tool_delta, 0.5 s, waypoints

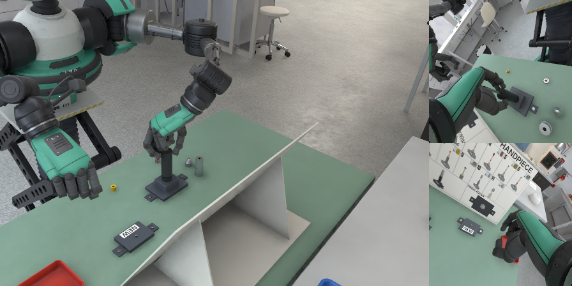R -221 504 568, 7 100 4, 76 -3 -64, 11, tips 17 28 106, 18 65 108, 7 43 74, -10 41 66, -21 39 59. L -85 540 776, 0 100 0, 97 0 25, 27, tips 14 -24 124, 24 -65 126, 6 -68 125, -10 -43 56, -22 -42 51. Base. Camera 656, 3 55 84, 100 -6 0

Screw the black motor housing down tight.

R499499500500500500501t500500500i500500500m500500500r500500500l500500499 L500501498501500377502t501499501i500496500m500499500r500503507l500502506 B500500500
